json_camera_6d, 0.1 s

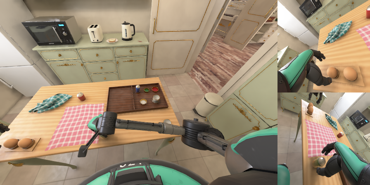R -200 207 482, 0 68 73, -87 -37 34, 53, tips 15 12 125, 24 80 125, 6 80 125, -10 40 66, -21 39 60. L -663 218 444, 1 67 74, 50 64 -59, 69, tips 15 -5 125, 24 -88 126, 6 -89 126, -10 -40 66, -21 -39 60. Base. Head -8 46. Camera 565, 0 -68 -74
{"right": {"position": [-0.200, 0.207, 0.482], "rotation": [-0.501, 0.632, -0.591, -0.865, -0.368, 0.340], "gripper": 0.053, "thumb": [0.015, 0.012, 0.125], "index": [0.024, 0.080, 0.125], "middle": [0.006, 0.080, 0.125], "ring": [-0.010, 0.040, 0.066], "little": [-0.021, 0.039, 0.060]}, "left": {"position": [-0.663, 0.218, 0.444], "rotation": [0.869, -0.369, 0.330, 0.495, 0.639, -0.589], "gripper": 0.069, "thumb": [0.015, -0.005, 0.125], "index": [0.024, -0.088, 0.126], "middle": [0.006, -0.089, 0.126], "ring": [-0.010, -0.040, 0.066], "little": [-0.021, -0.039, 0.060]}, "base": [0.000, 0.000, 0.000], "head": [-0.140, 0.804]}

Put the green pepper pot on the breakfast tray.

{"right": {"position": [-0.199, 0.220, 0.495], "rotation": [-0.501, 0.632, -0.591, -0.865, -0.369, 0.339], "gripper": 0.051, "thumb": [0.015, 0.013, 0.125], "index": [0.024, 0.079, 0.125], "middle": [0.006, 0.079, 0.125], "ring": [-0.010, 0.041, 0.065], "little": [-0.021, 0.039, 0.060]}, "left": {"position": [-0.664, 0.218, 0.444], "rotation": [0.869, -0.369, 0.330, 0.495, 0.639, -0.589], "gripper": 0.069, "thumb": [0.015, -0.005, 0.125], "index": [0.024, -0.089, 0.126], "middle": [0.006, -0.089, 0.126], "ring": [-0.010, -0.040, 0.066], "little": [-0.021, -0.039, 0.060]}, "base": [0.000, 0.000, 0.000], "head": [-0.140, 0.804]}
